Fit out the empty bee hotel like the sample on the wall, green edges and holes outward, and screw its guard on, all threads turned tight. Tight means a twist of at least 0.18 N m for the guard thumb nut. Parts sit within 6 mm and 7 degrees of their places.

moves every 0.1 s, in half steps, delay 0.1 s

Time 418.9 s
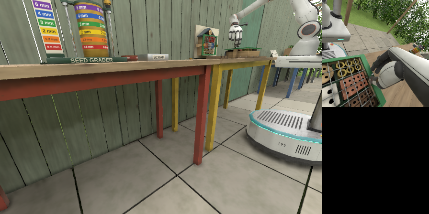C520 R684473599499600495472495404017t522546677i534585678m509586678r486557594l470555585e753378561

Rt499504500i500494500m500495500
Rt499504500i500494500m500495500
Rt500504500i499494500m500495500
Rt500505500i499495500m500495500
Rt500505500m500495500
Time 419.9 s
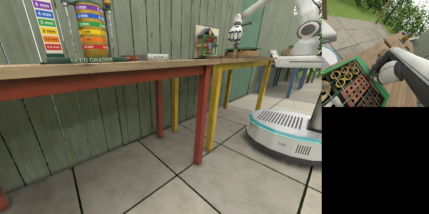C520 R684474599498600496440496420000t521558677i533572678m509573678r486557593l470555585e758375557

R503496495502554504500t503518493m499492496r500500496l501501496
R502496494502522504500t503516494r500500496l501501496
Rt503514495m500496499r500500496l501501496
Rt502509497i499498499m500499499r499500496l500501497
Rt502504499i500501500m500501500r499501496l500501497
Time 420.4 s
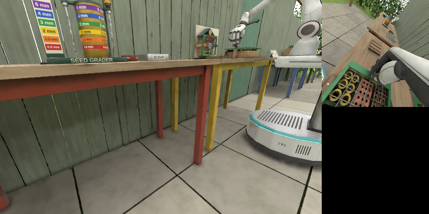C520 R684473598496600497417496445000t520560675i533567677m509568676r486557587l470557578e768370546

Rt502503499r499502498l500501499
R498498499m500501501
R498492499
R500486497t503504499r500501499l500500499
R500482497t503503499i500499500
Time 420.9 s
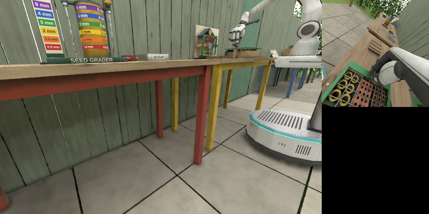C520 R684472598496600497417495445000t519559676i533569677m509571677r486559584l470558576e768370546

R501484498t503502500i500502501m501500500
R503490500m501500500r500500501l501500501
R503496500t502501500m500499500l501499502
Rm499499500r500499502
Rm499499500r500499502l501499502
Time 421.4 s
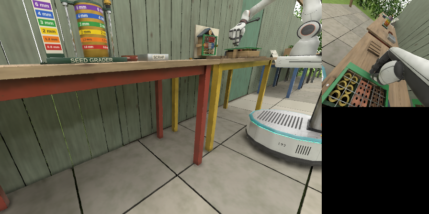C520 R684470598496600497417495445000t521559676i534572678m510572678r486559584l469558576e768370545

Ri500500499
Rt500496500i500505500m500505500r500500503l501500502
Rt500488500i501514501m501516501r500498504l500499502
Rt500483501i500518501m500514501r500499507l500500504
Rt500485500i500515500m500516500r500498504l500500504
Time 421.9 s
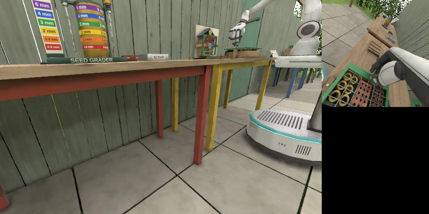C520 R684470598496600497417495445009t521551676i534580678m509582678r486557589l470556580e768370545

Ri499510499r500500503l500500502
Ri500505500l500500502
Rt500499500l500499502
hold
Rl501499501
Rl501500500
hold
